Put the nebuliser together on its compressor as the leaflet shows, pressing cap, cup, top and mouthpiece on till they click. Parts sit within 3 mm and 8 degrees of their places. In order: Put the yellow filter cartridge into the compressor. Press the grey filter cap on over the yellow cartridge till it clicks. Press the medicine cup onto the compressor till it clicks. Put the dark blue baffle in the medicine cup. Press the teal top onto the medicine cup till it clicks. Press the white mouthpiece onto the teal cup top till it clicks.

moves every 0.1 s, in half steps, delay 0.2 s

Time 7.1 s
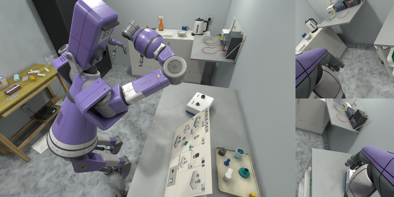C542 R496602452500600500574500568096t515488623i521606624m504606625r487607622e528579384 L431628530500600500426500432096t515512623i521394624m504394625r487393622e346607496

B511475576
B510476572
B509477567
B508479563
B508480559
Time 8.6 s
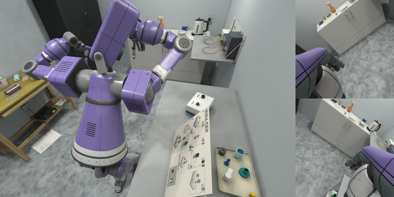C542 R478602478500600500529500596096t515488623i521606624m504606625r487607622e540579437 L382628513500600500471500404096t515512623i521394624m504394625r487393622e326607440

hold
hold
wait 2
Rr500499500
Ri501500500m501500500r500482501
Ri502500500r501452490
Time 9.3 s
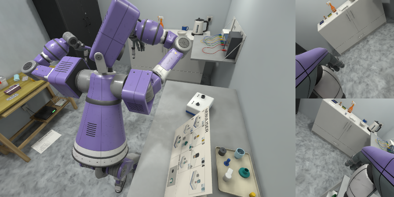C542 R478602478500600500528500596096t515488623i521606624m504606625r487606622e540579437 L382628513500600500472500404096t515512623i521394624m504394625r487393622e326607439

Rm502500500r502437461
Ri502500500r502455449
hold
Rr501498480
Rr500500492
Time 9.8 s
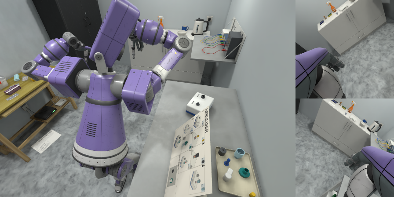C542 R478602478500600500528500596096t515488623i524605624m506606625r490540572e540579437 L382628513500600500472500404096t515512623i521394624m504394625r487393622e326607439

R502502500t500502501i500495501m500498500r500500495
R518508500t500507501i500489501m500492500e518496481
R540518502500502500500t500511501i500486501m500488500e536498464
R567528503500504500500t500512501i500488500m500488500e557502442
R587538503500504500500t500512500i500489500m500488500e565516431
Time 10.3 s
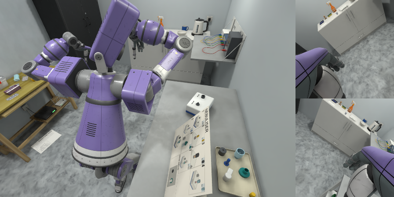C542 R481604479500600500529500596087t515494624i524595626m506599625r490540566e543579434 L382628513500600500472500404096t515512623i521394624m504394625r487393622e326607439

R600540498500506500500t500512500i500489500m500488500
R605542495500510500500t500512500i500489500m500488500
R609544487500516500500t500512500i500489500m500488500
R606540483500520500500t500511500i500489500m500488500
R603536474500524500500t500510500i500494500m500490500
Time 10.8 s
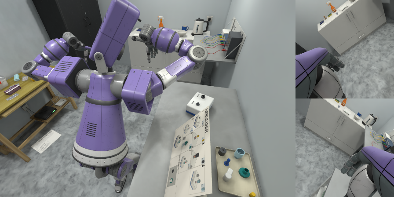C542 R507614478500600500536500593051t515513625i524577626m506580625r490540566e559587415 L382628513500600500472500404096t515512623i521394624m504394625r487393622e326607439

R604534470500526500500t500508500i500496500m500495500
R605534464500530500500t500503500m500497500
R604532460500534500500i500498500
R600530457498536498500t501510497i499494498m500493498r500500498
R599528453498536498500t500501500i500500499m500499500r501500500
